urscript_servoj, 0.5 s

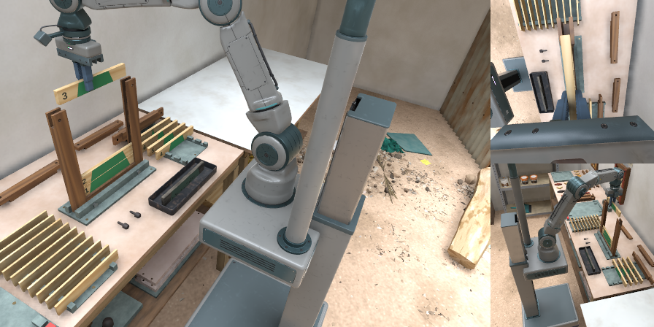R joints 5 26 34 77 -14 81 -61, 571 161 391, 0 0 -100, 100 -1 0, 11. Torso joints 536. Base. Camera -167 770 827, 30 -74 -60, -89 -44 10
servoj([0.0894, 0.4572, 0.5884, 1.3453, -0.2511, 1.4177, -1.0671])
rq_move(229)
set_torso([0.536])
set_base([0.000, 0.000, 0.0000])

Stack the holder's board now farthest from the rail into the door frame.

servoj([0.0913, 0.4622, 0.5853, 1.3883, -0.2522, 1.3683, -1.0608])
rq_move(255)
